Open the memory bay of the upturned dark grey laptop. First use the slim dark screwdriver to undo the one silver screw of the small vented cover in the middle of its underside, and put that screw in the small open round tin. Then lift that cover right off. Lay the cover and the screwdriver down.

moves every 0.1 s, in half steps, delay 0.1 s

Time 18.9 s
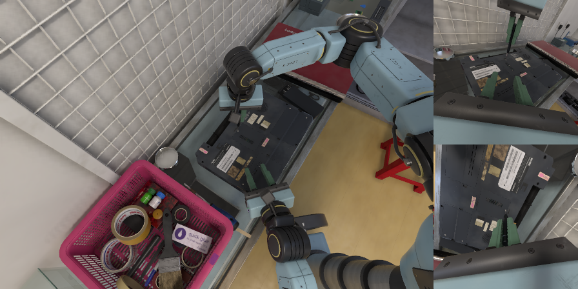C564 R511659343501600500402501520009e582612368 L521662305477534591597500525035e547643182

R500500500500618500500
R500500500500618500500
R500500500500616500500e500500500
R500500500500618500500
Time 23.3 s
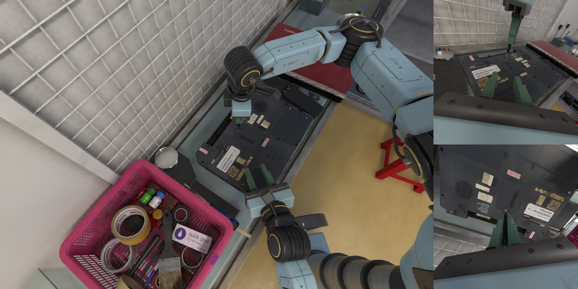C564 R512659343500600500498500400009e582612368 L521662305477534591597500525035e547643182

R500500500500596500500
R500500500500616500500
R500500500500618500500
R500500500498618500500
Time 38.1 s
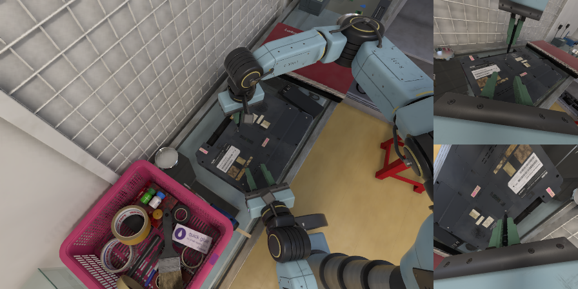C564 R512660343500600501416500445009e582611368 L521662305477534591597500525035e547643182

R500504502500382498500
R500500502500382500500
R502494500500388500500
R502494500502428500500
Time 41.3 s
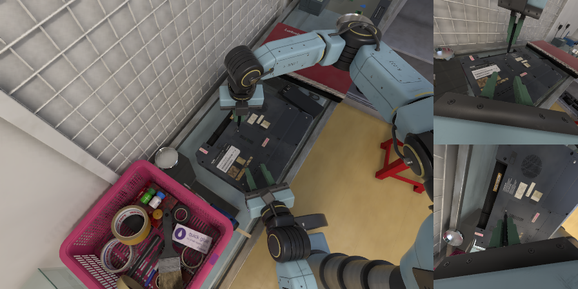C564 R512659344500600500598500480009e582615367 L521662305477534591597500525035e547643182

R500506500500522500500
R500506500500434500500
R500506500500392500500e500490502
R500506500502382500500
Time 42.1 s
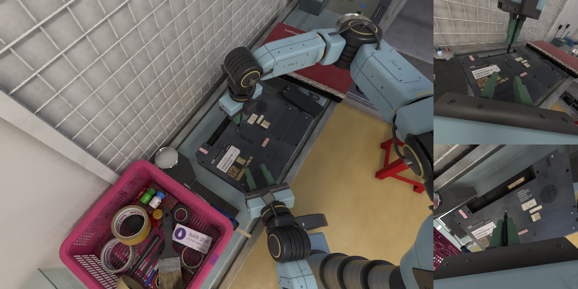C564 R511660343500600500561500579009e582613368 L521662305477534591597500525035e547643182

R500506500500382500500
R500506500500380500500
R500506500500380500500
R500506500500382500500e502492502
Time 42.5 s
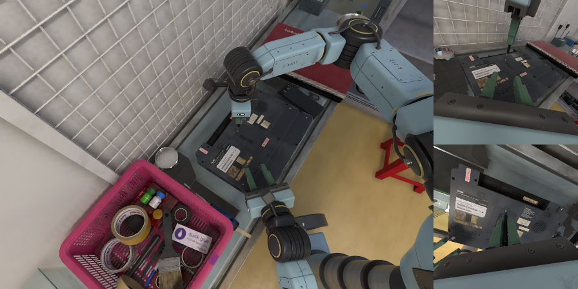C564 R511660343500600500480500598009e582613368 L521662305477534591597500525035e547643182

R500506500500382500500
R500506500500380500500
R500506500500380500500
R500506500500380500500
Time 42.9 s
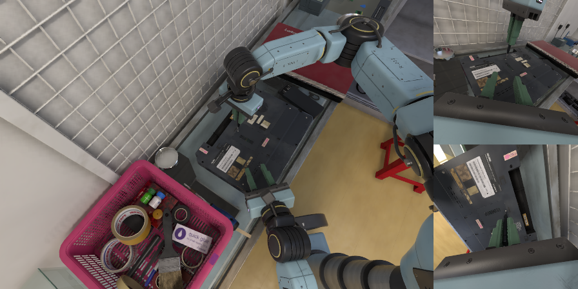C564 R512660343500600500412500548009e582612368 L521662305477534591597500525035e547643182

R500506500500382500500
R500506500500380500500
R500506500500380500500
R500506500500382500500
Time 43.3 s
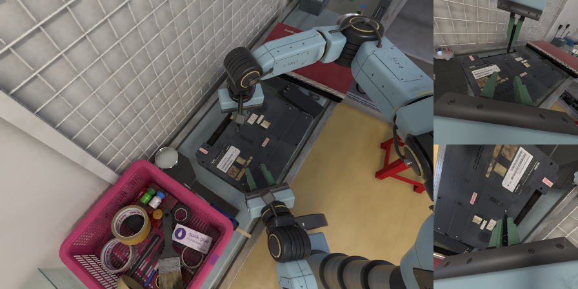C564 R512659343500600500407500464009e582611368 L521662305477534591597500525035e547643182

R500506500500382500500e502496502
R502504500500380500500
R500500500500380500500
R500494500500390500500
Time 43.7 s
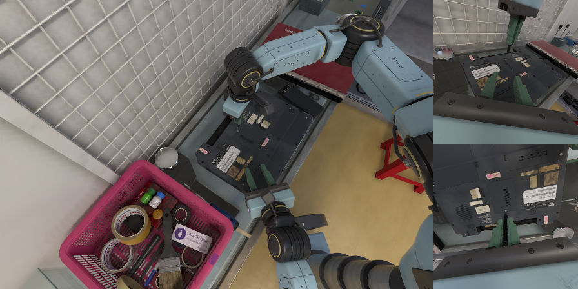C564 R512659343500600500467500406009e582611368 L521662305477534591597500525035e547643182

R500494500500428500500
R502496500
hold
hold
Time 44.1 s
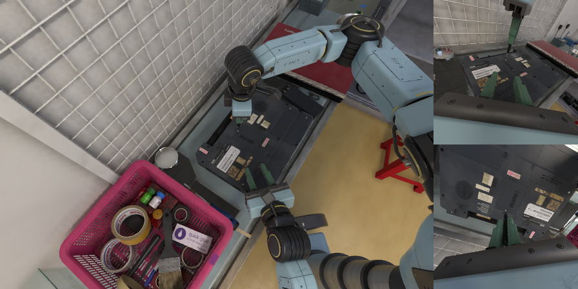C564 R512659343500600500498500400009e582611368 L521662305477534591597500525035e547643182

R500500500500548500500
R500500500500596500500e498494500
R500500500500616500500
R498500500498618500500
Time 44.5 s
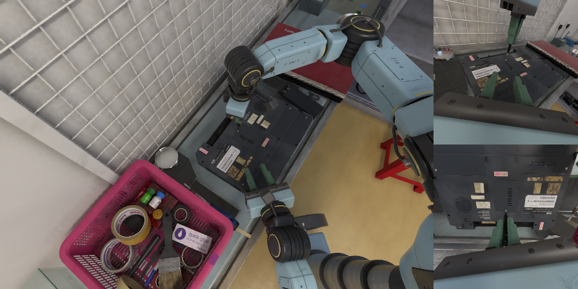C564 R512659343500600500445500416009e582611368 L521662305477534591597500525035e547643182

R498500498498618500500
R500500498500616500500
R500500500500616500500
R500500500500618500500
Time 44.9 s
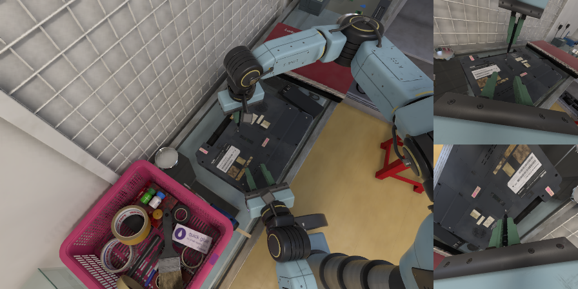C564 R512659343500600500401500487009e582611368 L521662305477534591597500525035e547643182

R500500500498618500500e500498500
R498500500500618500500
R500500502500618500500
R500498500500618502500
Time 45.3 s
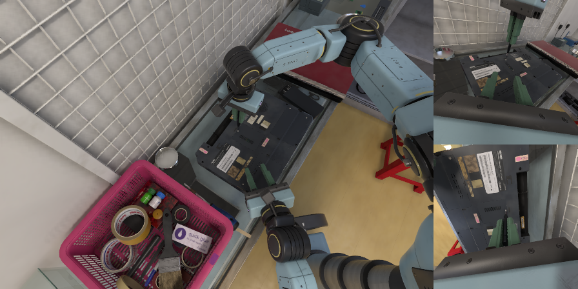C564 R512659343501600500426500567009e582611368 L521662305477534591597500525035e547643182

R500500500500618502500
R500500500498618500500
R498500502498618500500e500498500
R500500502500618500500
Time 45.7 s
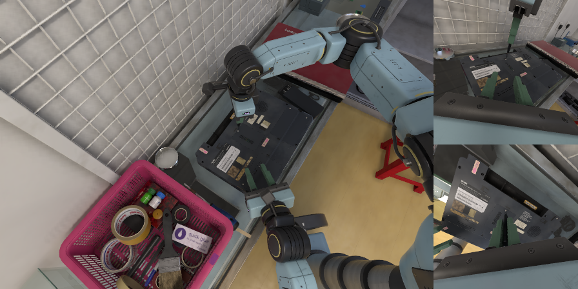C564 R511659343500600499503501600009e582613368 L521662305477534591597500525035e547643182

R500500500500618500500
R500500500500618500500
R500500500500618500500
R500500500498618500500
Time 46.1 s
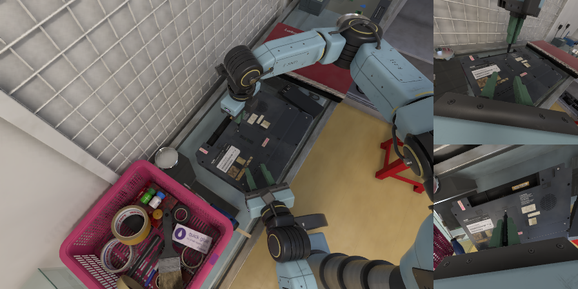C564 R512659344500600500579500562009e582613368 L521662305477534591597500525035e547643182

R502500500498618500500e502502500
R502500500500618500500
R500502500500616500500
R500504500500602500500
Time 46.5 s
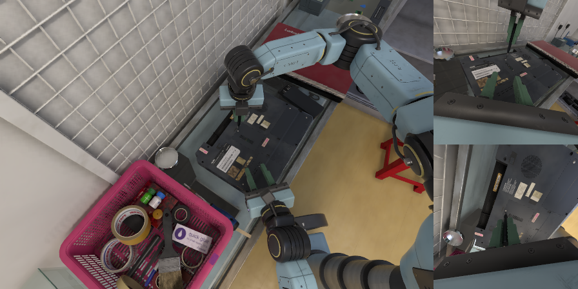C564 R512659343500600500598500481009e582614367 L521662305477534591597500525035e547643182

R500506500500522500500
R500506500500434500500
R500506500500392500500
R500506500500382500500
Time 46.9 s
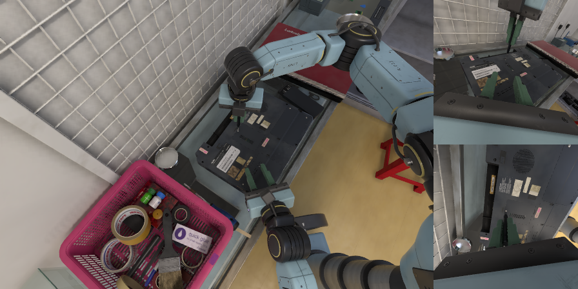C564 R512659343499600500600501504009e582614367 L521662305477534591597500525035e547643182

R500506500500380498500
R500506500500380498500e503488504
R500506500502382500500
R500506500502382500500
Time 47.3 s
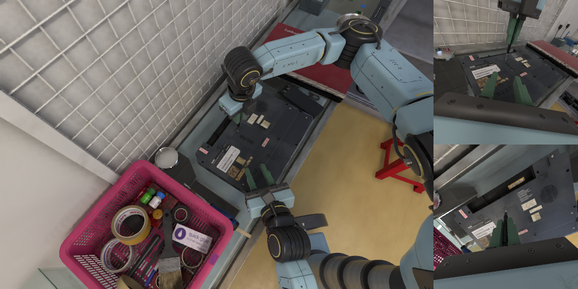C564 R511659343500600500562500579009e582613368 L521662305477534591597500525035e547643182

R500506500500382500500
R500506500500382498500
R500506500500380500500
R500506500500380500500
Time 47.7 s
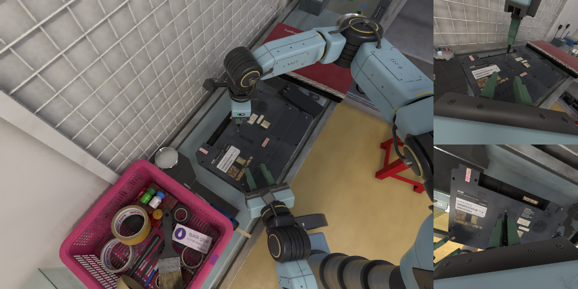C564 R511659343500600500480500598009e582612368 L521662305477534591597500525035e547643182

R500506500500380500500
R500506500500382500500
R500506500500382500500e502492502
R500506500500382500500
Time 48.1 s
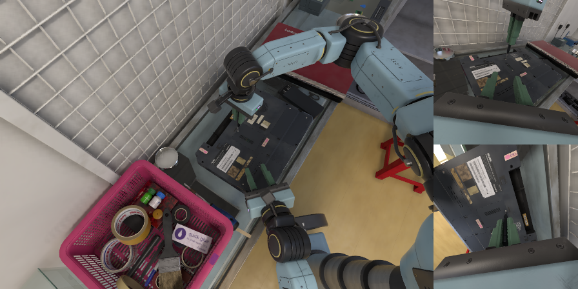C564 R512659343500600500412500548009e582611368 L521662305477534591597500525035e547643182

R500506500502380500500
R500506500500380500500
R500506500500382500500
R500506500500382500500
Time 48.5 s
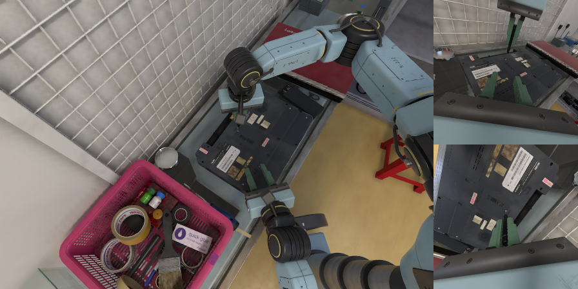C564 R512659343500600500407500464009e582611368 L521662305477534591597500525035e547643182

R500506500500380500500
R500504502500380500500
R500500502500382500500
R500494500500390500500
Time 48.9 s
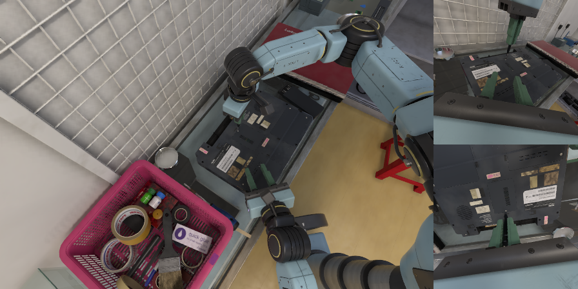C564 R512659343500600500467500406009e582612368 L521662305477534591597500525035e547643182

R500492500500428500500e500490502
Re500490502
hold
hold
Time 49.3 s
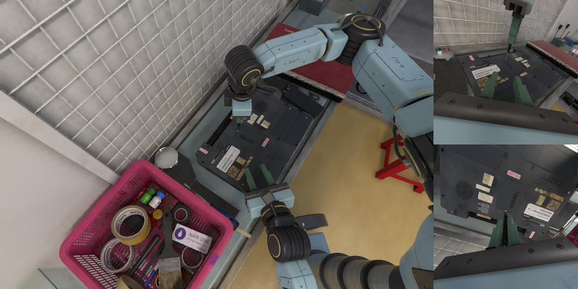C564 R512658343500600500498500400009e582610368 L521662305477534591597500525035e547643182

R500500500500548500500
R500500500500596500500
R500500498500616500500
R500500498500618500500
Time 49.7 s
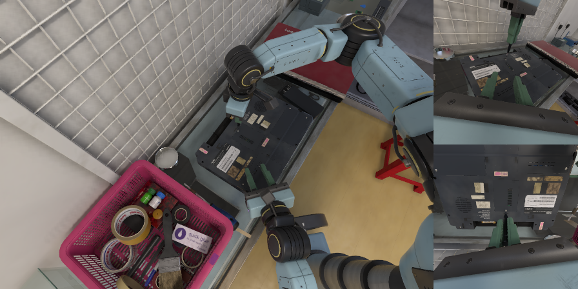C564 R512658343500600500445500416009e582611368 L521662305477534591597500525035e547643182

R500500500500616500500
R498500500498618500500
R498500500498618500500
R500500500500618500500e500498500
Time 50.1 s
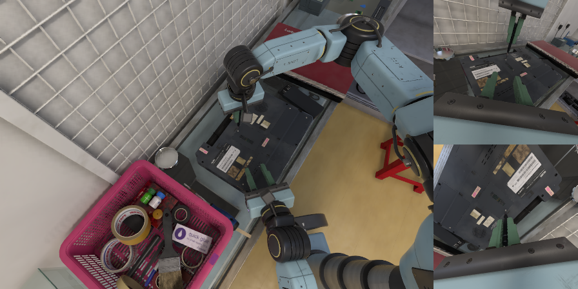C564 R512658343500600500401500487009e582611368 L521662305477534591597500525035e547643182

R500500500500618500500
R500500500500618502500
R500500500500618502500
R500500500498618500500e500498500
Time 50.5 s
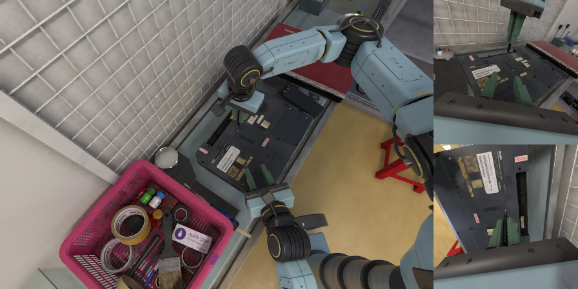C564 R512658343500600500426500567009e582612368 L521662305477534591597500525035e547643182

R498500500498618500500
R500500502500618500500
R500500502500618500500
R500500500500616500500
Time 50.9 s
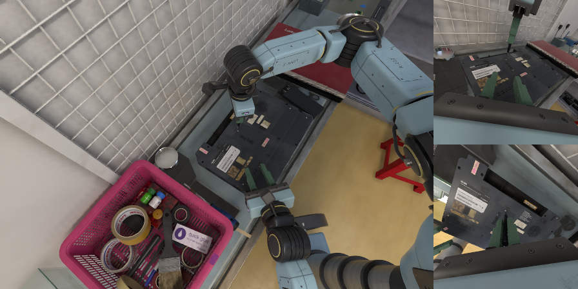C564 R512658343500600500504500600009e582612368 L521662305477534591597500525035e547643182

R500500500500618500500
R500500500498618500500e500500500
R500500500498618500500
R500500500500618500500
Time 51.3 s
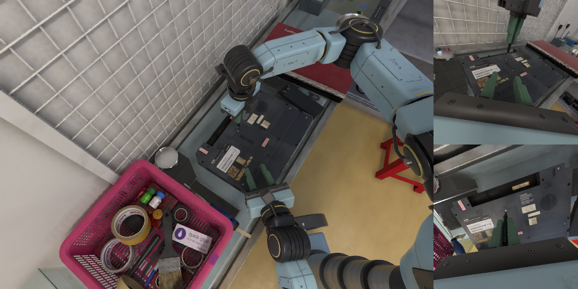C564 R512659343500600499578500562009e582613368 L521662305477534591597500525035e547643182

R500500500500618500500
R500500500500618500500
R502500500500618500500
R502504500500602500500e500500500
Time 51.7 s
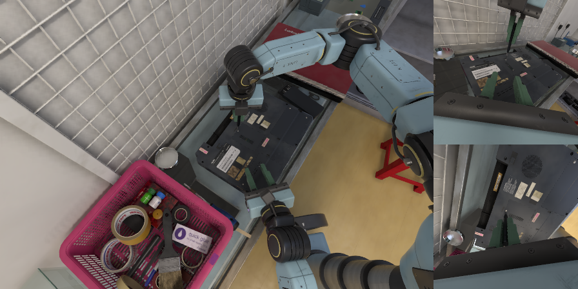C564 R512659344500600500598500480009e582614367 L521662305477534591597500525035e547643182

R500508500500520500500
R500508500500434500500
R500506500500392500500
R500506500500384500500
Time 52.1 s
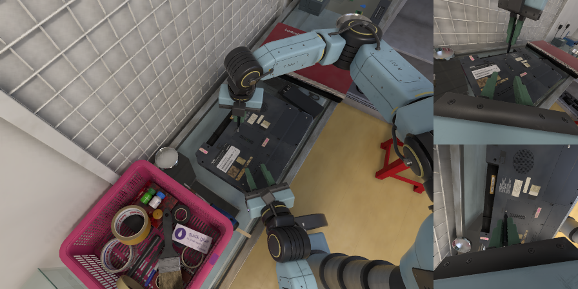C564 R512659343500600500600500504009e582614367 L521662305477534591597500525035e547643182

R500506500500382500500
R500504500500380498500
R500506500500380498500e500490502
R500506500500380500500
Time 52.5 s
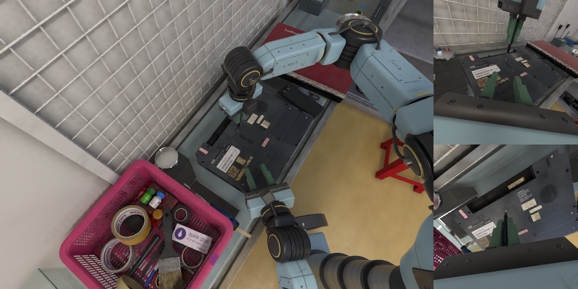C564 R511659343500600500561500579009e582613368 L521662305477534591597500525035e547643182

R500506500500382500500
R500506500502382500500
R500506500502382500500
R500506500500382500500
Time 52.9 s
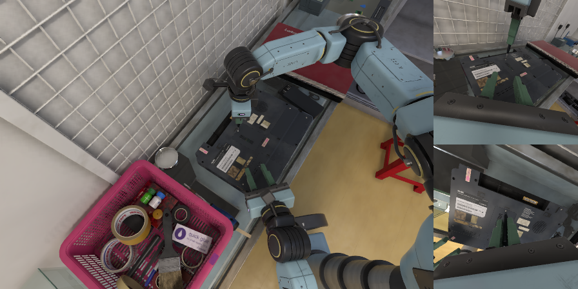C564 R511659343500600500480500598009e582612368 L521662305477534591597500525035e547643182

R500506500500380500500
R500504500500382500500
R500506500502382500500e502494502
R500506500502382500500
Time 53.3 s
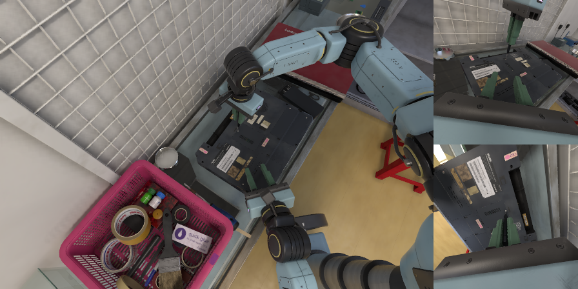C564 R512659343500600500412500548009e582611368 L521662305477534591597500525035e547643182

R500506500500380500500
R500506502500382498500
R500506502500382500500
R500506500500380500500
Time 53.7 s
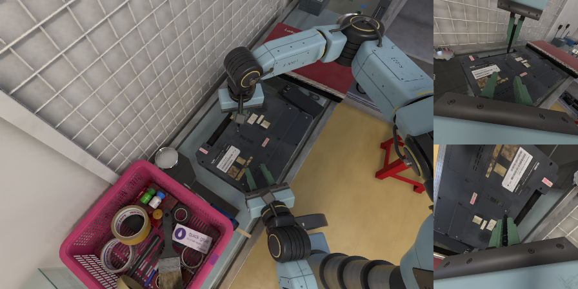C564 R512659343500600500407500464009e582611368 L521662305477534591597500525035e547643182

R500506500502380500500
R500504500500382500500e502494502
R500500502500382500500
R500494502500388500500
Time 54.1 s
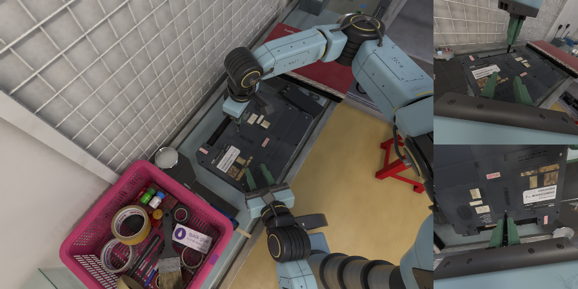C564 R512659343500600500467500406009e582611368 L521662305477534591597500525035e547643182

R500492500500430500500
R500496500500474500500
R500500500
hold
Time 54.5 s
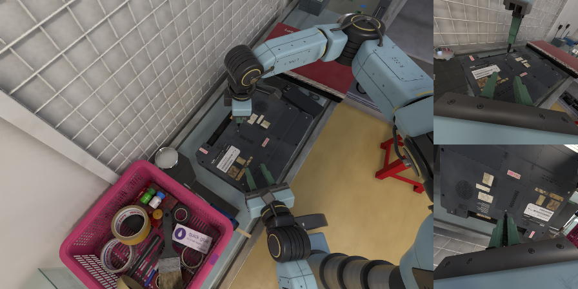C564 R512658343500600500498500400009e582611368 L521662305477534591597500525035e547643182

R500500500500508500500
R500500498500548500500
R500500498500592500500
R500500500500614500500
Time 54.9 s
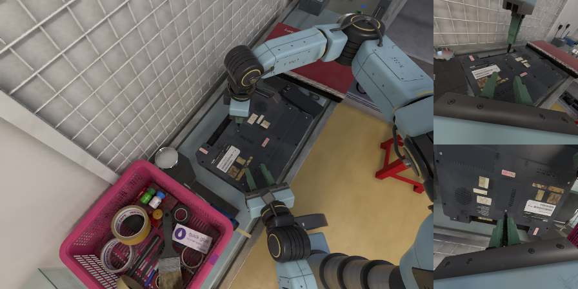C564 R512658343500600500465500406009e582611368 L521662305477534591597500525035e547643182

R500500500500618500500
R500500500498618500500e500496500
R500500500498618500500
R500500500500618500500
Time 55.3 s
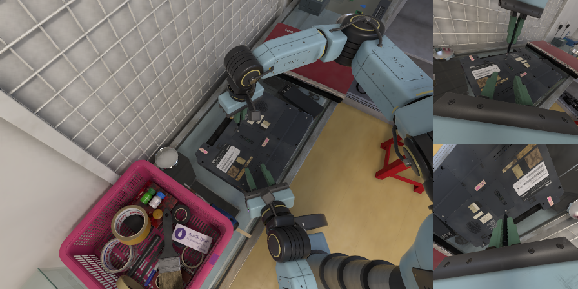C564 R512659343500600500406500466009e582610368 L521662305477534591597500525035e547643182

R498500500500618500500
R498498500500616500500
R500500500500616500500
R500500500500618502500
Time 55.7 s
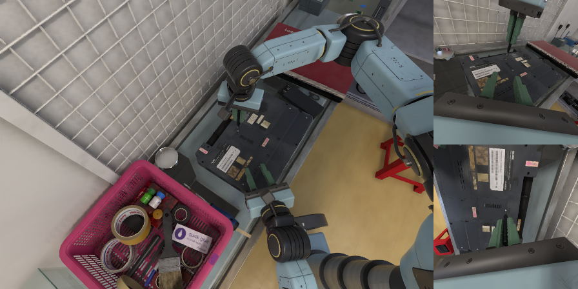C564 R512658343501600500413500550009e581611368 L521662305477534591597500525035e547643182

R500500500500618502500e500500500
R500500500498618500500
R500500500498618500500
R500500500498618500500
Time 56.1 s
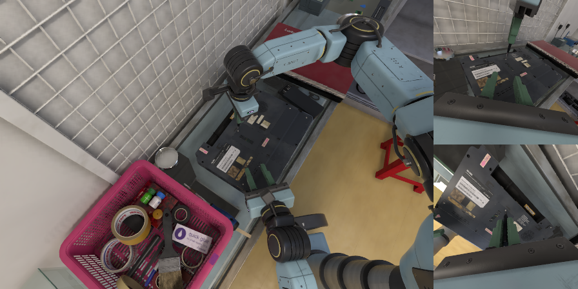C564 R511658343500600500482500598009e582612368 L521662305477534591597500525035e547643182

R500500502500618500500
R500500502500618500500e500498500
R500500500500616500500
R500500500500616500500
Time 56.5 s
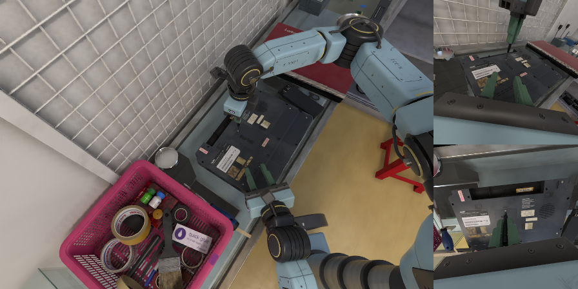C564 R512659343500600500563500578009e582612368 L521662305477534591597500525035e547643182

R500498500500618500500
R500500500498618500500
R500500500498618500500e500500500
R500502500500618500500
